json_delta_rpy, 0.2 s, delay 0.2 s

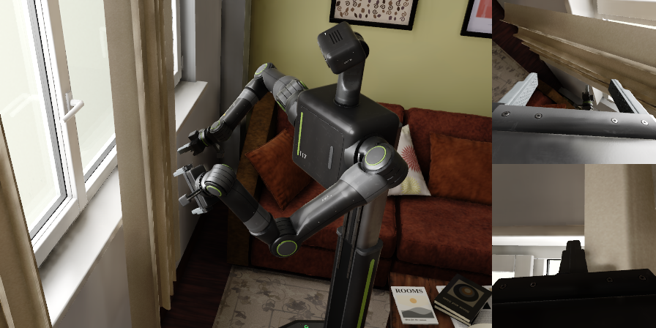R 316 -636 1070, 54 -60 -59, 69 72 -9, 0. L 551 -77 1295, 10 -77 -63, 18 -61 77, 110. Camera 1093 1107 2224, -45 -72 -54, -86 51 4

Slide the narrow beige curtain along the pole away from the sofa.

{"right": {"position": {"x": -29.7, "y": 13.9, "z": -2.2}, "rotation": {"roll": 0.3, "pitch": 0.3, "yaw": -0.2}, "grip": 0.36}, "left": {"position": {"x": -2.0, "y": -2.2, "z": 0.9}}}
